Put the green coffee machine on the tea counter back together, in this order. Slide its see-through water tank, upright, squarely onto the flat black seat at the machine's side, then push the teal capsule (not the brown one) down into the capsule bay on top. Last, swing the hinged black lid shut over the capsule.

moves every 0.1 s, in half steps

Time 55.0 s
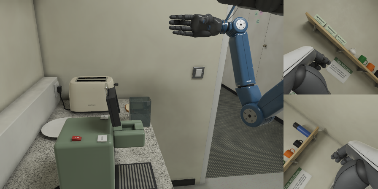C521 R548503499426498432432496574136t521485675i530648677m506649678r482650673l460647646e638605472 L533488325441506581579526556136t521515675i530352677m506351678r482350673l460353646e620589238

R504496498 L504498498
R495510498504496498500
R479534502512488497500
R461558503519480493500 L503498496
R452572506524476490500
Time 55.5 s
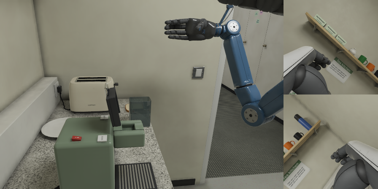C521 R542512499434507425425492566136t521484675i530648677m506649678r482650673l460647646e640605474 L533488325441506580579526556136t521515675i530352677m506351678r482350673l460353646e620588238

R446580504526474490500
R444582505528474489500
R444582503528474489500
R444582503528474489500e488470535
R443584501528474489500e482468536
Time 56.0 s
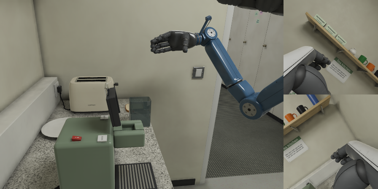C521 R528535499456531416410487542136t521484675i530648677m506649678r482650673l460647646e640599482 L533488325441506581579526556136t521515675i530352677m506351678r482350673l460353646e620588238

R443582501528474489500
R443584501530474488500
R443582501531476490500
R443582501531476490500
R442582499531476490500
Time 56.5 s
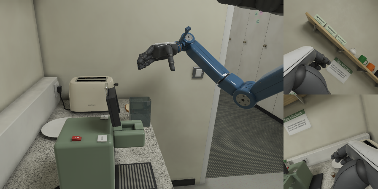C521 R514558500481555418402488515136t521484675i530648677m506649678r482650673l460647646e634589492 L533488325441506580579526556136t521515675i530352677m506351678r482350673l460353646e620588238

R442582499531476490500
R441584497531476490500
R444582498529476491500
R445582497529476491500
R453570498528480493500
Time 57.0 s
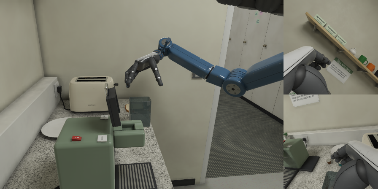C521 R501578500503571430401496491136t521484675i530648677m506649678r482650673l460647646e620575498 L533488325441506580579526556136t521515675i530352677m506351678r482350673l460353646e620589238

R461556497524486495500
R477534498517492498500
hold
hold
R504494498
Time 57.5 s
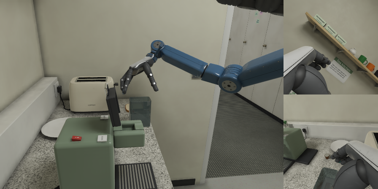C521 R496587500511579439402500483136t521484675i530648677m506649678r482650673l460647646e614570498 L533488325441506581579526556136t521515675i530352677m506351678r482350673l460353646e620588238

R501496497 L504498498
R501496497500500500500
hold
L503498496
R504496498
hold
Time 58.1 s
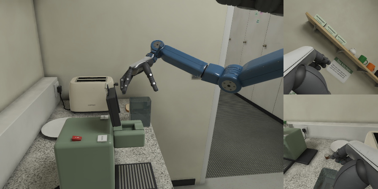C521 R496587500511578439402500483136t521484675i530648677m506649678r482650673l460647646e613570498 L533488325441506581579526556136t521515675i530352677m506351678r482350673l460353646e620589238

R505494496
R506492495
hold
hold
hold
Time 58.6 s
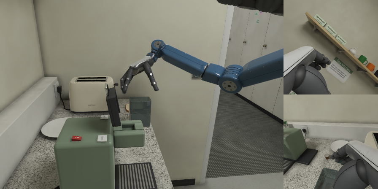C521 R496587500511579439401500483136t521484675i530648677m506649678r482650673l460647646e614570498 L533488325441506581579526556136t521515675i530352677m506351678r482350673l460353646e620589238

R504520485
R502544472
R504566467
R504568476
R505562487
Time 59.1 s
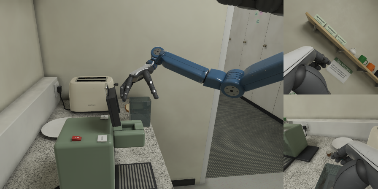C521 R496598495511578439402500483136t521484675i530648677m506649678r482650673l460647646e616576495 L533488324441506581579526556136t521515675i530352677m506351678r482350673l460353646e620589238

R504552494
R504528498
hold
hold
hold
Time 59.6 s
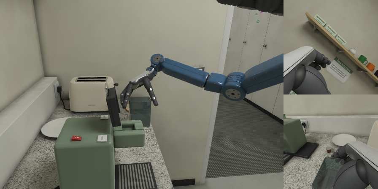C521 R496606495511578439402500483136t521484675i530648677m506649678r482650673l460647646e617578493 L533488325441506581579526556136t521515675i530352677m506351678r482350673l460353646e620589238

hold
Rt500503501i500497501m500497500r500497500l500498501 L504498498
Rt500506501i500493501m500493500r500493500l500495503
Rt500509501i500491501m500490500r500490500l500493504
Rt500510500i500491500m500489500r500490500l500494503
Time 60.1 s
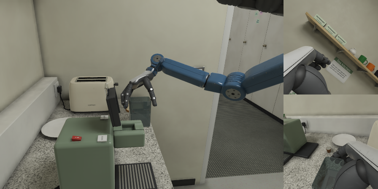C521 R496606495511579439402500483126t522493677i530639678m506640678r482641673l460641649e617578493 L533488325441506581579526556136t521515675i530352677m506351678r482350673l460353646e620589238

Rt500510500i500491500m500490500r500490500l501493503
Rt500510500i500490500m500490500r500490500l500494503
Rt500506500i500491500m500495500r500495500l500495502
Rt500506500i500502500m500501500r500495500l500496501
Rt500507501i500499500m500499500r500499500l500497501
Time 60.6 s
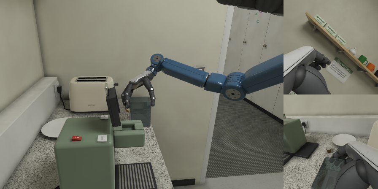C521 R496606494511579439402500483108t522502676i530632678m506632678r482630673l461629654e617578493 L533488325441506581579526556136t521515675i530352677m506351678r482350673l460353646e620589238

Rt500519501i500492501m500495500r500498500
Rt501531500i500484501m500491500r500496500
Rt501533499i500483501m500490500r500495500
R501482497t501533498r500494500
R501456497
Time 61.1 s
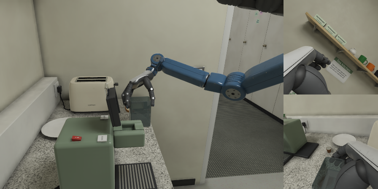C521 R496605494511578439402500483104t521505677i530631678m505631678r482631672l461629654e617578493 L533489325441506581579526556136t521515675i530352677m506351678r482350673l460353646e620589238

R495426489
R487406477
R471420454
R453452434
R439484416
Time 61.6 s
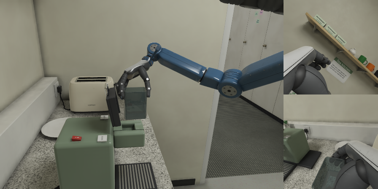C521 R489589484511579439402501483104t521506677i530631678m505631678r482631672l461629654e611574492 L533488325441506580579527556136t521515675i530352677m506351678r482350673l460353646e620589238

R434496414
R436496413498502501500
R437494415501504502500
R439494414
R439494414
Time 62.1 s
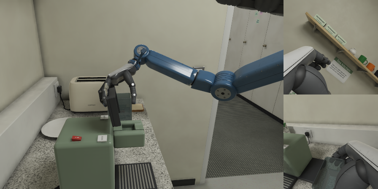C521 R472590463511579439401501483104t521506677i530631678m505631678r482631672l461629654e598574481 L533488325441506580579527556136t521515675i530352677m506351678r482350673l460353646e620589238

R438496412499504503500
R438502412
R439512416
R443518423
R453522434502504504500
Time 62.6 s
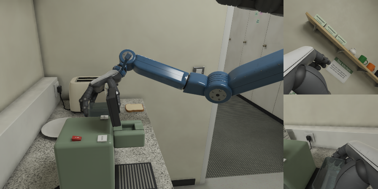C521 R456594442511578438401501484104t521506677i530631678m505631678r482631672l461629654e586571468 L533489325441506580579526556136t521515675i530352677m506351678r482350673l460353646e620588238

R466520448
R482512467
R493504486
hold
hold
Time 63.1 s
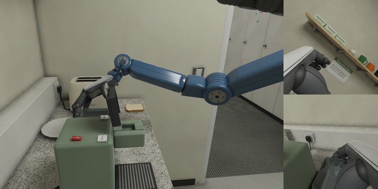C521 R451597436509579439401500485104t521506677i530631678m505631678r482631672l461629654e583572463 L533488325441506581579527556136t521515675i530352677m506351678r482350673l460353646e620588238

hold
R504504485
R504512471500498500500
R506518462
R506512462
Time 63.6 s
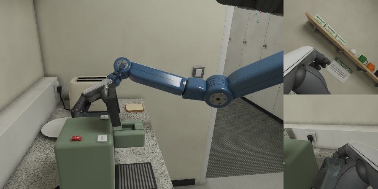C521 R451600431509578439401500485104t521506677i530631678m505631678r482631672l461629654e583574461 L533489325441506580579526556136t521515675i530352677m506351678r482350673l460353646e620588238

R507504463
R509504460
R509504460
R509504463
R506504475
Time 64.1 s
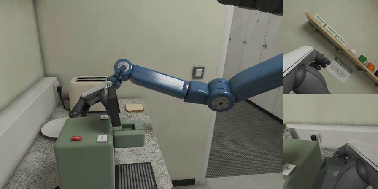C521 R453600423509579439401499485104t522506677i530631678m505631678r482631672l461629654e585577458 L533488325441506581579526556136t521515675i530352677m506351678r482350673l460353646e620589238

hold
hold
hold
R506506495t500516501i500491501m500495500r500497500
R505506493t499500500i500499500m500499500r500500501
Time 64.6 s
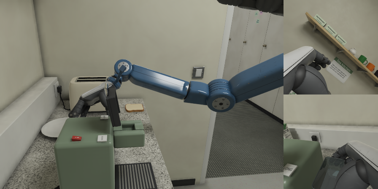C521 R453600423509579439401499485105t522505677i530631678m506631678r482631672l461629654e585577458 L533488325441506580579527556136t521515675i530352677m506351678r482350673l460353646e620589238

R505504493t500499500i500501500m500501500r500501500l500501500
hold
R505500497t500501500i500501500m500501500r500501500l500501500
R503492505t500499500i500501500m500501500r500501500l500502499
R500482522t500495500i500505500m500505500r500506500l500504498
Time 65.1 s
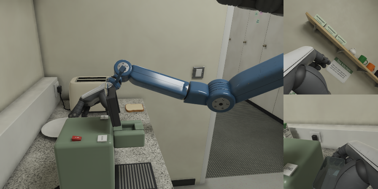C521 R453600422510579439401500485110t522502677i530634678m505634678r482633673l461629654e585578457 L533488325441506581579526556136t521515675i530352677m506351678r482350673l460353646e620589238

R496472542t500489500i500509500m500509500r500508500l500510496
R495466558507498501500t499488500i500509500m500511500r500510500l499513494
R493464563517494503500t499489499i500509499m500510500r500509500l500510495
R493462563524492504500t500492499i500506499m500507500r500509500l499509495
R493464563528492507500
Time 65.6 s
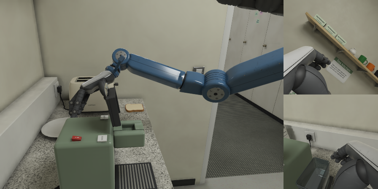C521 R450593438510585449402500481136t521485675i530648677m505648678r482649673l462639650e581568463 L533488325441506580579526556136t521515675i530352677m506351678r482350673l460353646e620589238

R495470554525494506500
R497476544522496505500l499508496
R500484522
R502492508505498502500
hold
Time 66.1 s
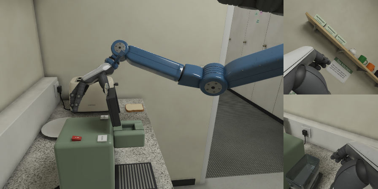C521 R449590447509591460403500478136t522484675i530647677m505649678r482650673l460647646e579562467 L533488325441506581579526556136t521515675i530352677m506351678r482350673l460353646e620589238

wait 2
R504496498
hold
Ri499502499m500491500r500497500
Ri496501499m500458492r500472500l501488506
Ri494502499m502426464r502427480l505448508
Ri494504498m503431442r504415438l509415479
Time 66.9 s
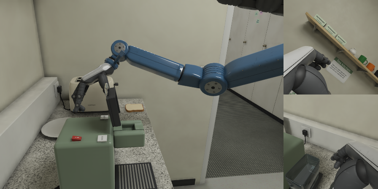C521 R449590447509591460403500478117t522484675i526644678m507600666r482612670l462626654e579562467 L533488325441506581579526556136t521515675i530352677m506351678r482350673l460353646e620589238

Rm501462441r502446427l508426439
Ri497502499m501488471r502483453l502468437
Rm501497490r501499486l500498465
Rm501500494r501500497l500503491
Rr500501494l502500496
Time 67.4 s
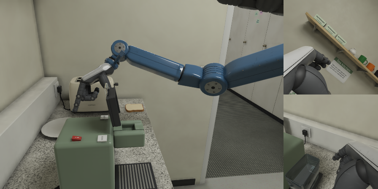C521 R449590447509591460403500478098t522485675i521648677m509562609r486556599l469556588e579562467 L533488325441506581579526556136t521515675i530352677m506351678r482350673l460353646e620589238

Rt500499500
Rr500500497l501500498
Rr500500499l500500499
hold
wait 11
R502498499503500501500t500503501i500499500
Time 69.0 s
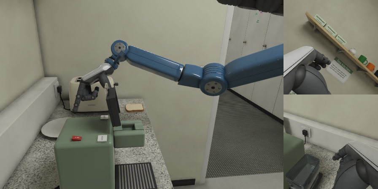C521 R449590447509591460403500478100t522484675i521648677m509562605r486557594l470556585e579562467 L533488325441506581579526556136t521515675i530352677m506351678r482350673l460353646e620589238

R503504505511496504500t500510502i500496501
R504510513520492508500t500513501i500494501
R506516522527490514500t500513501i500495500
R506522526530488516500t500511500i500495499
R504526527535486517500t500510500i500496498
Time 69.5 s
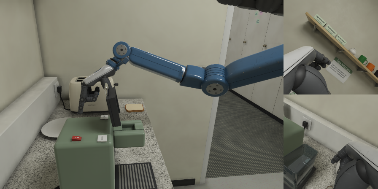C521 R449595453502598479405496470074t522503677i522633680m509562605r486557594l470556585e582564469 L533488325441506581579526556136t521515675i530352677m506351678r482350673l460353646e620589238

R503526530535486517500t500510500
R504526527535486517500t500511500i500496499
R507526528535486517500t500511500i500493500
R507528528535484517500t500510500i500491500
R505528529535484517500t500509500i500490500
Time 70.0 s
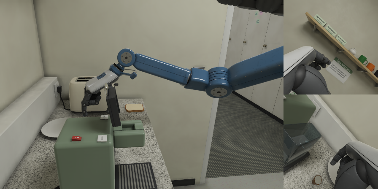C521 R448602462488599510410494456052t522519677i522622678m509562605r486557594l470556585e588568474 L533488325441506581579526556136t521515675i530352677m506351678r482350673l460353646e620589238

R505530529533486517500t500509500i500490500
R506530530535486517500t500508500i500490500
R506530530535486517500t500501500i500489500
R507530528535486517500t500502500i500495500
R505530529533486517500i500495500
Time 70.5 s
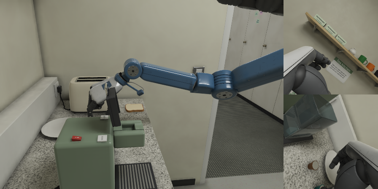C521 R448610471474590534417496445038t522526677i522608678m509562605r486557594l470556585e596573480 L533488325441506581579526556136t521515675i530352677m506351678r482350673l460353646e620589238

R505528529532486516500t500504499i500496499r500500499
R507524523527488514500t500513498i501486498m500499497r500501496l500500497
R506516517521492512500t500502500i500498500m500499500r500501500l501500500
R504508509512494507500t499496501i499503501m500500501r500500501
R503502501l500500502
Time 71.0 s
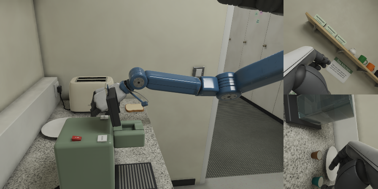C521 R448615478460578549422500437032t521530677i522604678m509562605r486557593l470556584e603576484 L533488325441506581579527556136t521515675i530352677m506351678r482350673l460353646e620589238

hold
Rt500499500
hold
R498504505
R488520517
R479534526
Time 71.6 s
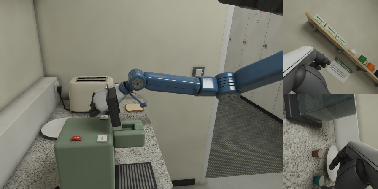C521 R446618480461578549422500437034t521528677i521605678m509562605r486557594l469556585e602575483 L533488325441506580579527556136t521515675i530352677m506351678r482350673l460353646e620589238

R475540530
R476538529
R481532525
R488522517
R497506508501502502500
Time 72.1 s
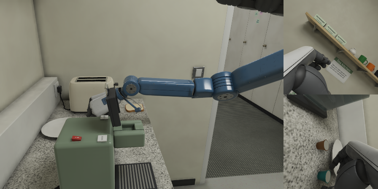C521 R440627486461578549422501437034t521528677i521605678m509562605r486557594l469556585e596574479 L533488325441506580579526556136t521515675i530352677m506351678r482350673l460353646e620589238

hold
hold
hold
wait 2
R501496497
R501496497
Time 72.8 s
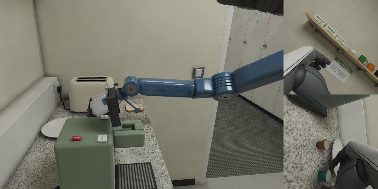C521 R440627486461578549422500438034t521528677i521605678m509562605r486557594l469556585e596574479 L533488325441506581579526556136t521515675i530352677m506351678r482350673l460353646e620589238

R502496499
hold
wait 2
Rt500504500i500496500
Rt500508500i500492500
Rt500511500i500489500
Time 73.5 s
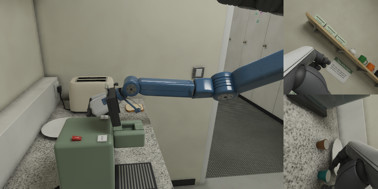C521 R440627486461578549422500438026t521534677i522599678m509562605r486557594l469556585e596574479 L533488325441506581579526556136t521515675i530352677m506351678r482350673l460353646e620589238

Rt500511500i500489500
Rt500510500i500494500
Rt500504500i500494500
Rt500502499i500495499l501500499
Rt501506498i501490498m500500497r500500497l501500497
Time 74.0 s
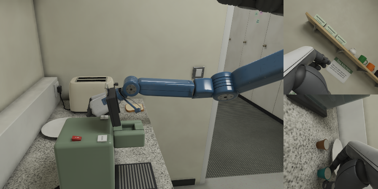C521 R440627486461578549422500438010t521544676i522588678m509562605r486557593l470556584e596574479 L533488325441506581579526556136t521515675i530352677m506351678r482350673l460353646e620589238

Rt500501500i500498500m499500500r500500501l501500500
Ri500499500m500500501r500500501
Rt500503499i501496499m500500499r500500499l500500499
Rt501510497i502490497m500500495r500500496l500500496
R503480496t501508498i501493498r500500496l501500496
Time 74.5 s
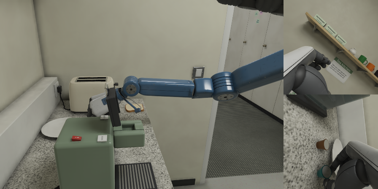C521 R440627486461578549422500438000t522552674i524578676m509562601r486557590l470556581e596574479 L533488325441506581579526556136t521515675i530352677m506351678r482350673l460353646e620589238

R506450495i500498499m500500495r500500496l501501496
R513418485500496500500t499493503i498510503m500500503r500500503l500500503
R525400473500492500500m500500503r500500503l500499502
R528414466500490500500m500500503r500501504l500500502
R519452480m500500503r500500502l500500502
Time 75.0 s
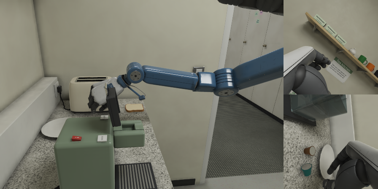C521 R444608481458577548425500434007t521547677i522586678m509562603r486557592l470556582e600571485 L533488325441506581579527556136t521515675i530352677m506351678r482350673l460353646e620589238

Rt500499500
R499500498
hold
hold
hold
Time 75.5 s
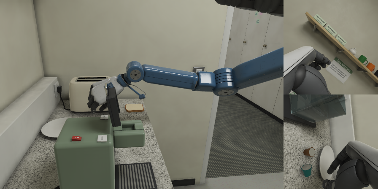C521 R444608481458578547425500434007t521546677i522587678m509562605r486557594l469556584e599571485 L533488325441506581579526556136t521515675i530352677m506351678r482350673l460353646e620589238

R504504494495506498500t500499500i500501500
R502514490490512494500t500495500i499505500
R498524486484520490500t500492500i499508500
R497528484480522487500t500490500i499510500
R498532483480524487500t500489500i500511500
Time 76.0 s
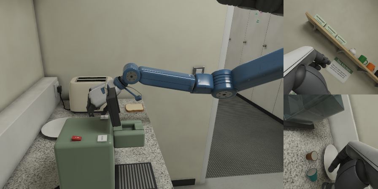C521 R444615478471586542417499445022t521536677i521596678m509562605r486557594l469556584e596572480 L533489325441506580579526556136t521515675i530352677m506351678r482350673l460353646e620589238

R499530485480524487500t500490500i500511500
R501528488483522488500
R502526490487520491500
R503530492491512495500 L504498498
R503538492495506498500
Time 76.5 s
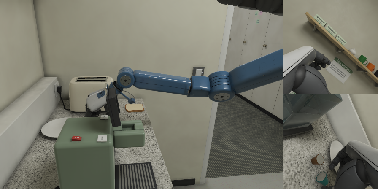C521 R444624476484593534409500458034t521528677i522605678m509562605r486557594l469556584e590572473 L533488325441506580579526556136t521515675i530352677m506351678r482350673l460353646e620589238

R503540496
R504534498
R504520498
hold
hold
hold
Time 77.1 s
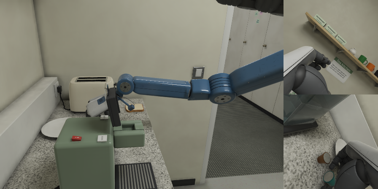C521 R444630475485593534409500459034t521528677i522605678m509562605r486557594l469556584e590574471 L533488325441506581579526556136t521515675i530352677m506351678r482350673l460353646e620589238

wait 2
Rt500505500i500497500
Rt500508500i500493500
Rt500511500i500490500
Rt500511500i500489500
Rt500510500i500489500
